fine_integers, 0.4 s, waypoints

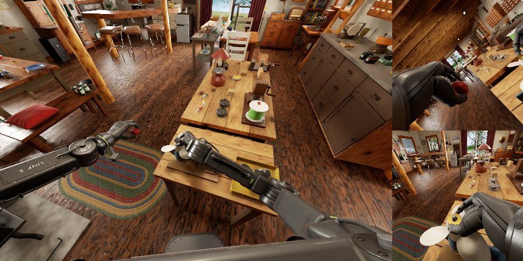R 530 41 212, 27 65 -71, 92 -39 0, 15, tips 14 20 104, 13 58 105, 5 38 53, -8 36 47, -18 35 43. L 556 233 272, 54 -29 -79, -70 37 -62, 25, tips 13 -20 104, 20 -57 105, 5 -57 105, -8 -36 47, -18 -35 43. Base. Camera 141 -13 715, 67 -5 -74, -8 -100 0
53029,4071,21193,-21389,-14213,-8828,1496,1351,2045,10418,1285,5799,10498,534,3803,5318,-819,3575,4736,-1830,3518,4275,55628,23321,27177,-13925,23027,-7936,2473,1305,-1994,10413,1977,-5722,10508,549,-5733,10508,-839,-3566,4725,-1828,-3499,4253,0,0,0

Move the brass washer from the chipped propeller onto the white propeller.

52977,4077,20891,-21394,-14215,-8815,0,1422,3233,10123,1473,4589,10198,534,3805,5310,-829,3503,4779,-1803,3520,4266,55623,23317,27182,-13924,23026,-7940,995,1421,-3693,9919,1815,-4804,10259,488,-5053,10241,-859,-3502,4717,-1798,-3501,4242,-2,1,0
